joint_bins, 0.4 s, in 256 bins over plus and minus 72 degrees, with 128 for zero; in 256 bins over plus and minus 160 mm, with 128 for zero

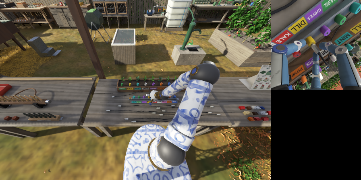R joints 32 46 24 126 -29 -19 -21, 545 3 81, 55 28 -79, 66 43 61, 32, tips 0 -36 147, 16 9 146, -16 9 146. Torso joints 587. Base. Head 0 51. Camera 16 151 825, 63 0 -78, 0 -100 0

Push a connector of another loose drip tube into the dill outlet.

109 128 131 90 129 213 129 73 128 130 128 135 132 128 121 132 128 128 128 128 128 128 128
